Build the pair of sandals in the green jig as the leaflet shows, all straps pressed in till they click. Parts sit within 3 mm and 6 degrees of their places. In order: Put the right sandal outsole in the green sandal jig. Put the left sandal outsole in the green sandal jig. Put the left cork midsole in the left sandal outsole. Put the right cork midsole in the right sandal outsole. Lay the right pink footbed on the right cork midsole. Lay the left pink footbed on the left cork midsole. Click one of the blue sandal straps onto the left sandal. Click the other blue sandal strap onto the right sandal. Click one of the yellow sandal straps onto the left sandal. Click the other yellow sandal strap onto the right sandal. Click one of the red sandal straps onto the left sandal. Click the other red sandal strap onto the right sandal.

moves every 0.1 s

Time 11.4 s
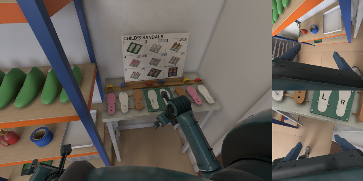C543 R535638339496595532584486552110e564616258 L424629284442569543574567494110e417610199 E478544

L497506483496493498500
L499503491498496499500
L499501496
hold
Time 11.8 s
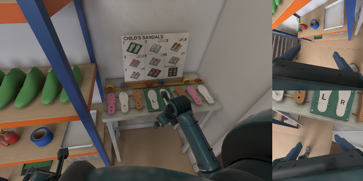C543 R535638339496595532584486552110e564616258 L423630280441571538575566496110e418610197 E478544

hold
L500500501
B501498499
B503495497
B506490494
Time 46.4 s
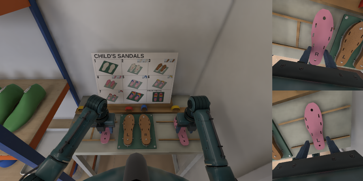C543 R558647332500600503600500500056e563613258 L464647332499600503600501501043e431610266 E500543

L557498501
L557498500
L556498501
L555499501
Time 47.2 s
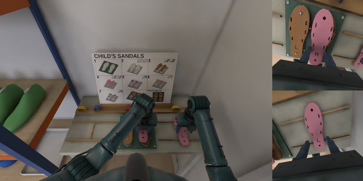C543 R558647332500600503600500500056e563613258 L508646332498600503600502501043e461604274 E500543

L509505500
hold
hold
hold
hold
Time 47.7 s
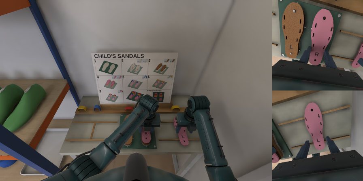C543 R558647332500600503600500500056e563613258 L511648332499600503600501501043e463603274 E500543

L499503500500499500500
L499506500499498500500
L499506500
L500504500500500500500
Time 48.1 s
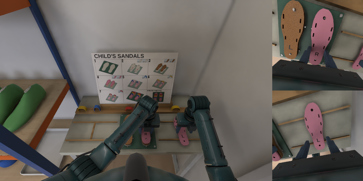C543 R558647332500600503600500500056e563613258 L511649332499600503600501502043e463603274 E500543

L500503500
L500503500
hold
hold
L500503500499500500513
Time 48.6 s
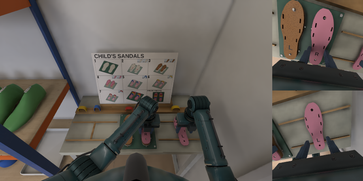C543 R558647332500600503600500500056e563613259 L511650332499600503600501502044e463603274 E500543

hold
hold
hold
R500504500 L500495500501500500500e496500502
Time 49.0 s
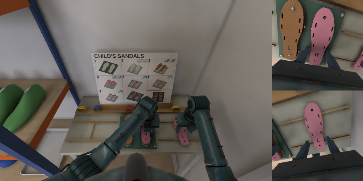C543 R558647332500600503600500500056e563613258 L511650332499600502600501502056e463603274 E500543

R501512502 L500487501503500500500
R501517502501499500497 L492484504503500500500
R500517501 L480488509503500500500
R499513500 L465493515503500500500
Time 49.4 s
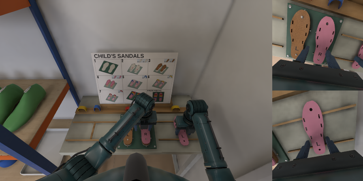C543 R559653332500600504600500501053e563614257 L505645335499600507600501502056e459604275 E500543

R499506500 L454496519503500500500
R500502500500500500493 L449497521503501500500
L447497522504501500500
R500500500500500500493 L448497521504500500500
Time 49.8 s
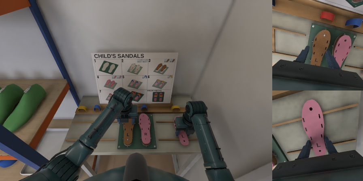C543 R559654332500600503600500501046e563614257 L486643343499599511600501501056e446606276 E500543

L448497521503500501500
R500500500 L448496523503500501500
R500500500500500500493 L447496524504500500500
L450497526504500500494
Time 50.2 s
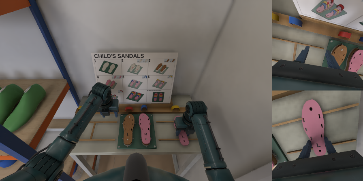C543 R558654332500600504600500501043e563614257 L461642353499599517600501501056e433604277 E500543

R500500500500500500504 L451497530504500500500
L456497533
L461498533
L471500528
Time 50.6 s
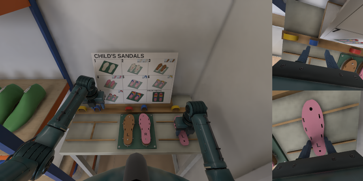C543 R559654332500600504600500501043e563614257 L444641367500598519600500501050e426598283 E500543

L482504518501500501500
L492505508
L497503502
hold
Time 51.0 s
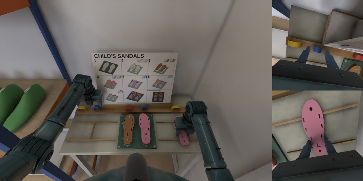C543 R559654332500600504600500501043e563614257 L440642370499598520600501501050e425596286 E500543

hold
hold
R498490500
R493480500
R479475500
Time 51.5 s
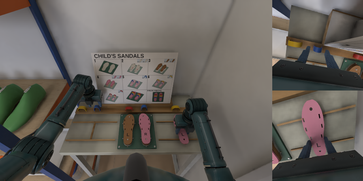C543 R557650332500600504600500501043e562613258 L440642370499598520600501501050e425596286 E500543

R465478500
R452485500
R446494499
R444499500e475496506
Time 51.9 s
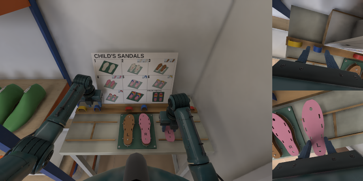C543 R539644332500600503600499501043e553613260 L440642370499598520600501501050e425596286 E500543

R443500500500501501500e481495508
R444500500e488494512
R443500500e491492516
R443499500e488490519
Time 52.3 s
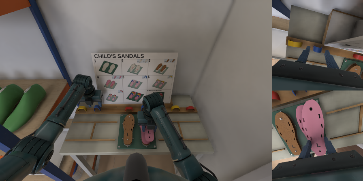C543 R512644332500600503600500500043e546610265 L440642370499598520600501501050e425596286 E500543

R445500500e483489518
R447502500e483487518
R454504500e481487514
R469506500e484492507
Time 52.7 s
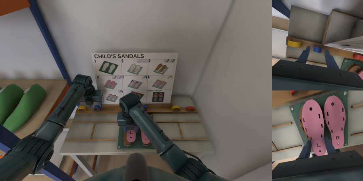C543 R493645332500600503600500500043e539605273 L440642370499598520600501501050e425596286 E500543

R484508500
R495506500
hold
R500501500
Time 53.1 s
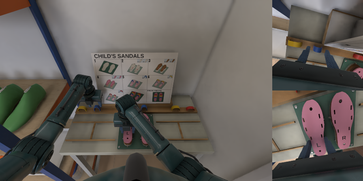C543 R489647332500600503600500500043e536604273 L440642370499598520600501501050e425596286 E500543

hold
R500500500
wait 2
R500504500
R500507501500500499500
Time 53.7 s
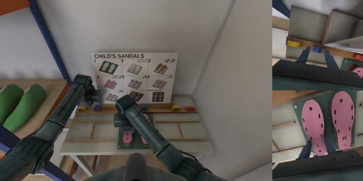C543 R489647332500600503600500500043e536604273 L440642370499598520600501501050e425596286 E500543

R500507500
R500504500
R500504500
hold
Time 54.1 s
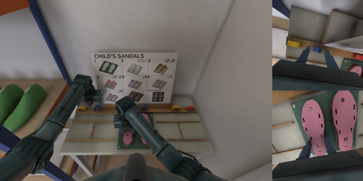C543 R489650332501600503600499500043e536604273 L440642370499598520600501501050e425596286 E500543

R500502500
hold
hold
R500502500500500500512
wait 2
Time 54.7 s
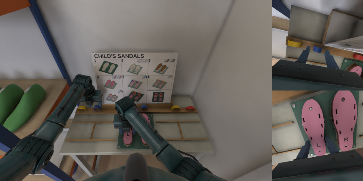C543 R489650332501600503600499500052e536604273 L440642370499598520600501501050e425596286 E500543

hold
R500495500
R501487500500499500500
R509483500
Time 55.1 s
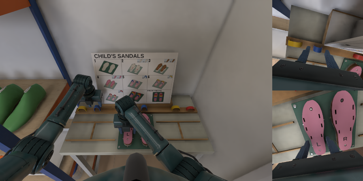C543 R489648332501600503600499501055e536604273 L440642370499598520600501501050e425596286 E500543

R524486501
R538490500
R546492500500499500500
R541494500
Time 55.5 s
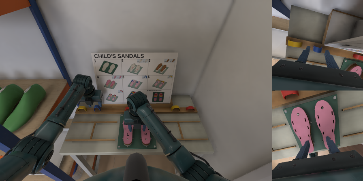C543 R500643332501600503600499501055e545607271 L440642370499598520600501501050e425596286 E500543

R528496500
R514498500
R505499500
hold
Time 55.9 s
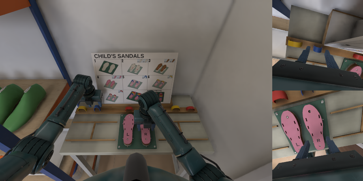C543 R511641332500600504600500502055e551608270 L440642370499598520600501501050e425596286 E500543

hold
hold
hold
R500508500
R501516500501500500497
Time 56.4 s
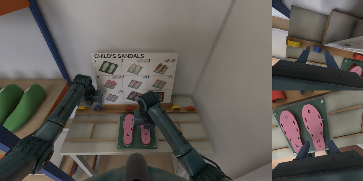C543 R511644332501600503600499502055e551608270 L440642370499598520600501501050e425596286 E500543

R501518500
R500515500502500500500
R499509500
R500504500
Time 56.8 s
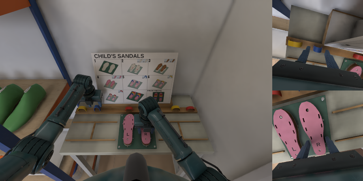C543 R511649332501600506600499502052e551609268 L440642370499598520600501501050e425596286 E500543

hold
hold
R500500500500500500493
hold
R500500500500500500493
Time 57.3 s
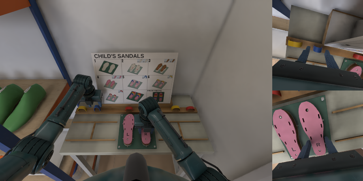C543 R511649332501600506600499502047e552610268 L440642370499598520600501501050e425596286 E500543

R500500500500500500493
hold
hold
hold
R500500500500500500493
R500500500500500500504
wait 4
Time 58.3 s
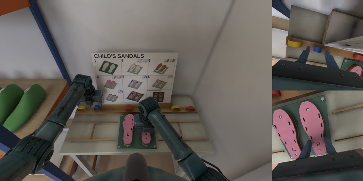C543 R511649332501600506600499502043e552610268 L440642370499598520600501501050e425596286 E500543

R500500500500500500513
hold
hold
hold
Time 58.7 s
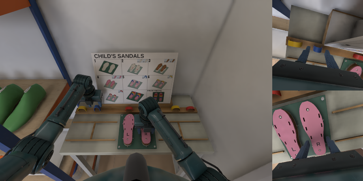C543 R511649332501600506600499502056e552610268 L440642370499598520600501501050e425596286 E500543

R500496500501500500500 L501506500
R500488501503500501500 L501515501
R503485508504501501500 L501521501500500500495
R510489519505501500500 L501521501
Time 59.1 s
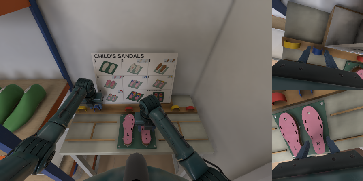C543 R511645333500600509600500501056e552610268 L440647371499598520600501501046e427596286 E500543

R517493531505500500495 L501516500500500500496
R523496541505500500500 L500508500
R524497546505501501500 L500502500500500500495
R523498544505501501500
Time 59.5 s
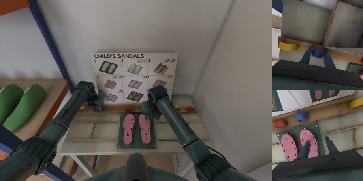C543 R521643352499599517600501501051e555605276 L441652371499598520600501501037e427596286 E500543

R519498535504500500500 L500500500500500500495
R513498523502500500500
R506499512
hold
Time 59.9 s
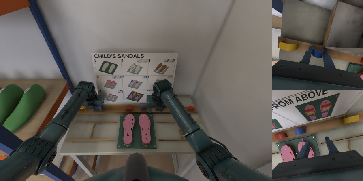C543 R526643360499598519600501500051e557601282 L441652371499598520600501501035e427596286 E500543

R500500501 L500500500500500500495
R500500500
hold
L500496500
L500487500
L503482498
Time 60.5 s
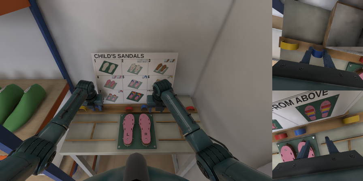C543 R526643360499598520600501500051e557601282 L441650371499598520600501501035e427596286 E500543

L509484494
L518490487
L530493479
L539496473
